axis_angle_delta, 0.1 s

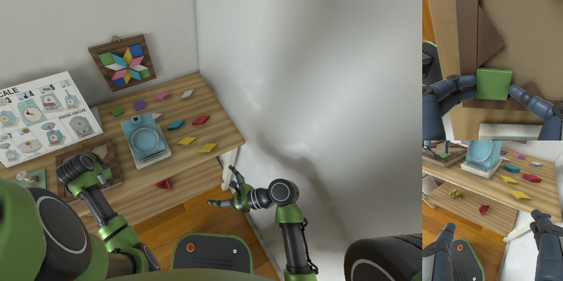R 335 -18 909, 51 60 -62, 83 -53 17, 126, tips 0 -75 146, 12 74 147, -12 74 147. L 368 474 829, 1 1 -100, 87 49 1, 48, tips 0 33 130, 12 -32 131, -12 -32 131. Base. Camera 99 6 1621, 51 4 -86, 7 -100 0

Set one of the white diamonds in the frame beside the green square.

right position: 0.0 0.0 0.0
left position: 0.2 -0.1 0.8; gripper: 4.8; thumb: 0.0 0.0 0.0; index: 0.0 0.0 0.0; middle: 0.0 0.0 0.0
base: 0.0 0.0 0.0
